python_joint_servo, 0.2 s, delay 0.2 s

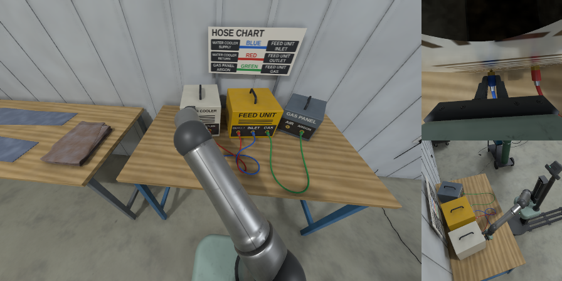R joints -49 53 -32 74 26 37 7, 673 334 909, 40 6 -91, 14 -99 0, 17. Torso joints 502. Camera 11 158 1516, 70 7 -71, 10 -99 0
arm.servo_j([-0.855, 0.920, -0.564, 1.297, 0.448, 0.653, 0.124])
arm.gripper.move(0.017)
torso.move(0.502)

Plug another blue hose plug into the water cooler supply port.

arm.servo_j([-0.835, 0.945, -0.561, 1.250, 0.451, 0.654, 0.124])
arm.gripper.move(0.000)
